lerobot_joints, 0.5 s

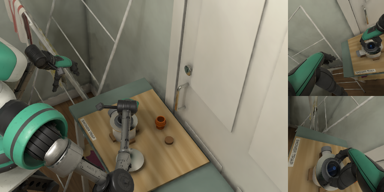R joints 25 42 -39 104 48 -59 0, 475 -142 113, 0 0 -100, 78 62 0, 52, tips 14 14 124, 24 81 125, 6 80 125, -10 41 57, -21 41 52. L joints 9 -10 -31 137 -24 -114 13, 360 56 291, 0 0 -100, -100 0 0, 96, tips 15 12 123, 21 -106 124, 4 -106 125, -13 -107 122, -28 -104 102. Torso joints 373. Base. Camera -467 -970 1621, 53 41 -74, 64 -77 3
{"right_j1.pos": 25.2, "right_j2.pos": 42.0, "right_j3.pos": -38.9, "right_j4.pos": 103.8, "right_j5.pos": 47.6, "right_j6.pos": -58.7, "right_j7.pos": -0.4, "right_grip.pos": 54, "right_thumb_x.pos": 13.9, "right_thumb_y.pos": 14.0, "right_thumb_z.pos": 124.2, "right_index_x.pos": 23.6, "right_index_y.pos": 81.3, "right_index_z.pos": 125.4, "right_middle_x.pos": 5.7, "right_middle_y.pos": 79.9, "right_middle_z.pos": 124.8, "right_ring_x.pos": -9.9, "right_ring_y.pos": 41.2, "right_ring_z.pos": 57.0, "right_little_x.pos": -21.5, "right_little_y.pos": 41.0, "right_little_z.pos": 52.0, "left_j1.pos": 9.5, "left_j2.pos": -10.2, "left_j3.pos": -30.5, "left_j4.pos": 137.4, "left_j5.pos": -24.5, "left_j6.pos": -114.1, "left_j7.pos": 13.2, "left_grip.pos": 100, "left_thumb_x.pos": 15.1, "left_thumb_y.pos": 12.0, "left_thumb_z.pos": 123.1, "left_index_x.pos": 21.1, "left_index_y.pos": -105.7, "left_index_z.pos": 124.2, "left_middle_x.pos": 4.0, "left_middle_y.pos": -106.2, "left_middle_z.pos": 125.3, "left_ring_x.pos": -12.5, "left_ring_y.pos": -106.9, "left_ring_z.pos": 121.6, "left_little_x.pos": -28.1, "left_little_y.pos": -104.4, "left_little_z.pos": 102.2, "t1.pos": 373.2, "forward.pos": 0.0, "left.pos": 0.0, "turn_left.pos": 0.0}

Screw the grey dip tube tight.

{"right_j1.pos": 21.4, "right_j2.pos": 39.0, "right_j3.pos": -37.7, "right_j4.pos": 108.3, "right_j5.pos": 29.9, "right_j6.pos": -63.2, "right_j7.pos": 22.0, "right_grip.pos": 38, "right_thumb_x.pos": 16.8, "right_thumb_y.pos": 36.2, "right_thumb_z.pos": 120.3, "right_index_x.pos": 23.0, "right_index_y.pos": 69.1, "right_index_z.pos": 123.6, "right_middle_x.pos": 6.5, "right_middle_y.pos": 69.8, "right_middle_z.pos": 122.2, "right_ring_x.pos": -10.0, "right_ring_y.pos": 42.3, "right_ring_z.pos": 55.8, "right_little_x.pos": -21.4, "right_little_y.pos": 41.7, "right_little_z.pos": 51.2, "left_j1.pos": 9.4, "left_j2.pos": -10.1, "left_j3.pos": -30.5, "left_j4.pos": 137.5, "left_j5.pos": -24.4, "left_j6.pos": -114.1, "left_j7.pos": 13.2, "left_grip.pos": 100, "left_thumb_x.pos": 15.1, "left_thumb_y.pos": 12.0, "left_thumb_z.pos": 123.1, "left_index_x.pos": 21.1, "left_index_y.pos": -105.7, "left_index_z.pos": 124.2, "left_middle_x.pos": 4.0, "left_middle_y.pos": -106.2, "left_middle_z.pos": 125.3, "left_ring_x.pos": -12.5, "left_ring_y.pos": -106.9, "left_ring_z.pos": 121.6, "left_little_x.pos": -28.1, "left_little_y.pos": -104.4, "left_little_z.pos": 102.2, "t1.pos": 373.2, "forward.pos": 0.0, "left.pos": 0.0, "turn_left.pos": 0.0}
